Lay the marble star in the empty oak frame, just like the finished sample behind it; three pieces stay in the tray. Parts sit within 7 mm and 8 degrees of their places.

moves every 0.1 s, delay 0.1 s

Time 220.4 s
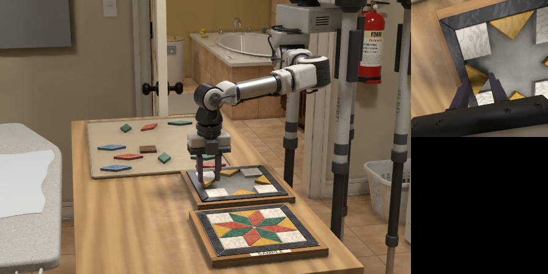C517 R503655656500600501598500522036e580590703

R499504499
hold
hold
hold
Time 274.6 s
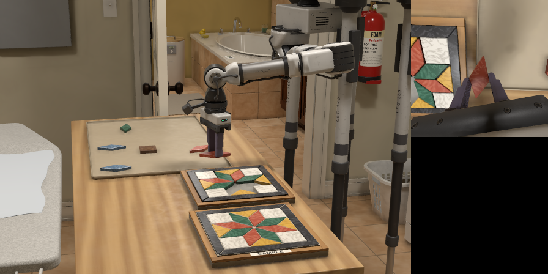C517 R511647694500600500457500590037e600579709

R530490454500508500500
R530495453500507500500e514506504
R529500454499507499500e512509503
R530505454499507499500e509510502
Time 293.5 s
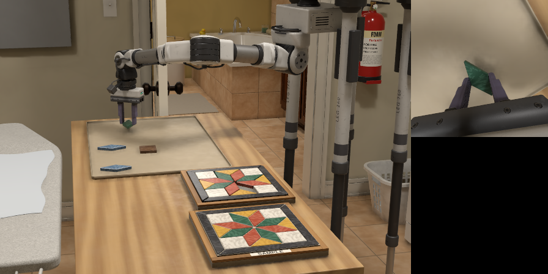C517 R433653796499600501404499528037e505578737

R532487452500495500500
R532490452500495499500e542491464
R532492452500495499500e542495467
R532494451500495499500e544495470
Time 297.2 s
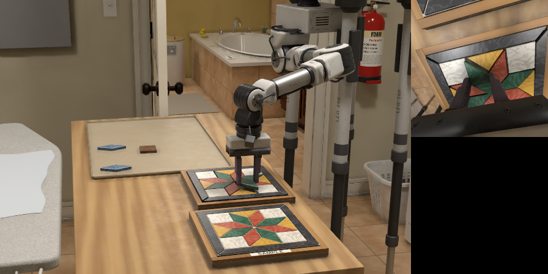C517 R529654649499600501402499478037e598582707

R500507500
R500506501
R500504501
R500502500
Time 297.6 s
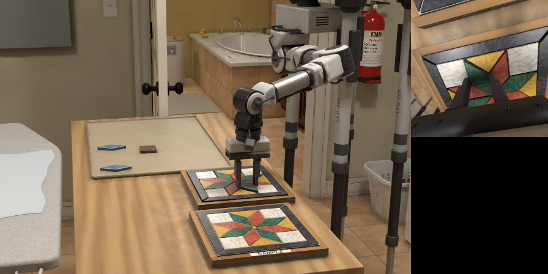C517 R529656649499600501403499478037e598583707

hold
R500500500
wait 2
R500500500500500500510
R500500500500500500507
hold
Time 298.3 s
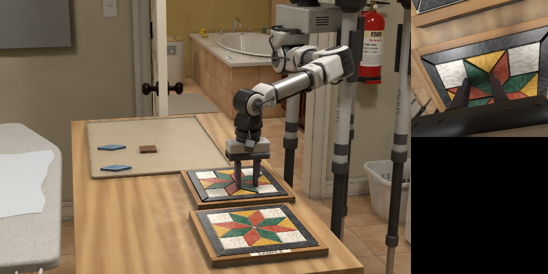C517 R529656649499600501403499478037e598583707

hold
hold
hold
R500496500
R499490501
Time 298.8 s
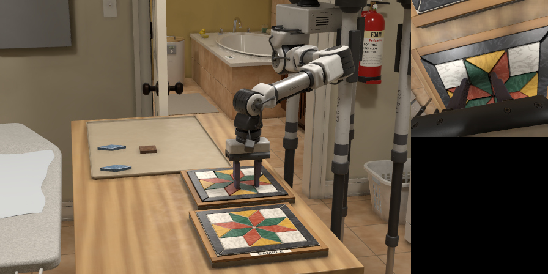C517 R529656649499600501403499478044e598583707

R497482505500500500540
R493474510500500500540
R487468518500500500540
R482467527500500500540
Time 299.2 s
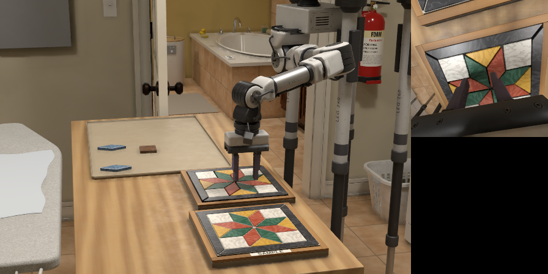C517 R527648652499600500403499478044e598577708

R477469534500500500540e500483504
R475473537500500500540
R473477539500500500538
R473479540
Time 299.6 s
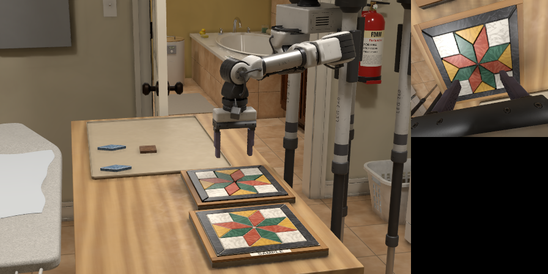C517 R518636665499600500403499478093e597570710

R472482541
R471484542
R471485542e487496498
R471486542e486503496
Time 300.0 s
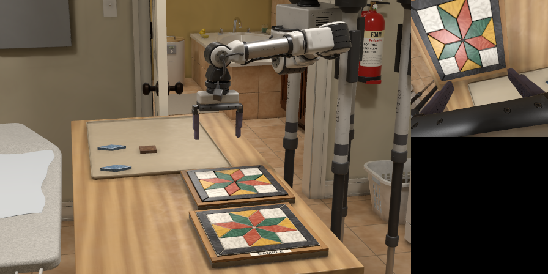C517 R506629682499600500403499478110e593565710

R473489540e484502496
R476491535
R482493527
R488496517
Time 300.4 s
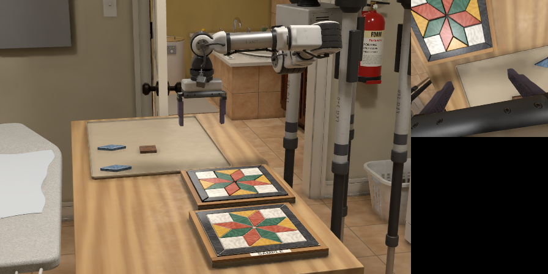C517 R496625697499600500403499478110e586564709

R494498509
hold
hold
hold
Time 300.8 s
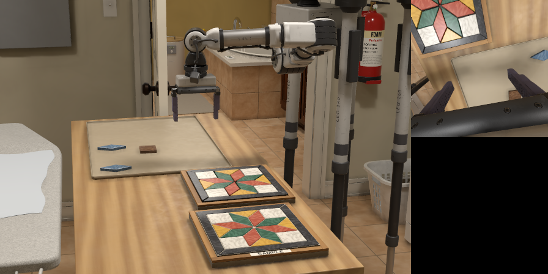C517 R494624701499600500403499478110e585564709

hold
hold
hold
hold
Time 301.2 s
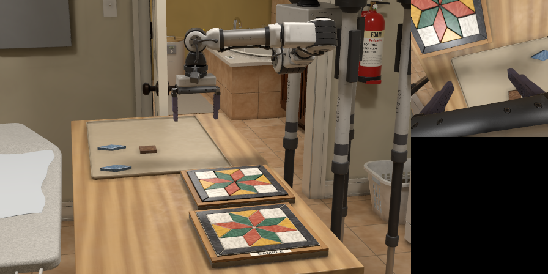C517 R494624701499600500403499478110e585564709

hold
hold
hold
hold
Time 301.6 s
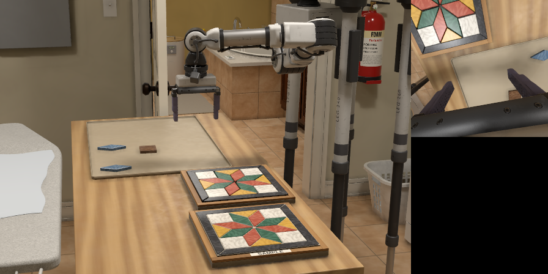C517 R494624701499600500403499478110e585564709

done
